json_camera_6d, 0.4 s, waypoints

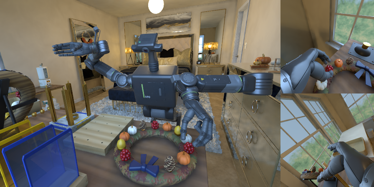R -388 -227 714, -32 44 -84, -95 -19 26, 96, tips 15 -12 123, 21 106 124, 4 106 125, -13 107 122, -28 104 102. L 164 150 456, -40 91 -12, -64 -18 75, 30, tips 16 -23 124, 24 -68 126, 6 -68 125, -10 -43 56, -22 -42 51. Base. Camera 357, -4 -96 -27
{"right": {"position": [-0.388, -0.227, 0.714], "rotation": [0.046, -0.875, -0.481, -0.945, -0.194, 0.262], "gripper": 0.096, "thumb": [0.015, -0.012, 0.123], "index": [0.021, 0.106, 0.124], "middle": [0.004, 0.106, 0.125], "ring": [-0.013, 0.107, 0.122], "little": [-0.028, 0.104, 0.102]}, "left": {"position": [0.164, 0.150, 0.456], "rotation": [-0.657, -0.380, -0.651, -0.637, -0.183, 0.749], "gripper": 0.030, "thumb": [0.016, -0.023, 0.124], "index": [0.024, -0.068, 0.126], "middle": [0.006, -0.068, 0.125], "ring": [-0.010, -0.043, 0.056], "little": [-0.022, -0.042, 0.051]}, "base": [0.000, 0.000, 0.000]}

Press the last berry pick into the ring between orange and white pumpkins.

{"right": {"position": [-0.388, -0.227, 0.714], "rotation": [0.046, -0.876, -0.481, -0.945, -0.194, 0.262], "gripper": 0.096, "thumb": [0.015, -0.012, 0.123], "index": [0.021, 0.106, 0.124], "middle": [0.004, 0.106, 0.125], "ring": [-0.013, 0.107, 0.122], "little": [-0.028, 0.104, 0.102]}, "left": {"position": [0.211, 0.076, 0.421], "rotation": [-0.654, -0.386, -0.651, -0.637, -0.185, 0.749], "gripper": 0.061, "thumb": [0.015, -0.005, 0.124], "index": [0.024, -0.087, 0.126], "middle": [0.006, -0.087, 0.125], "ring": [-0.010, -0.041, 0.062], "little": [-0.021, -0.039, 0.056]}, "base": [0.000, 0.000, 0.000]}
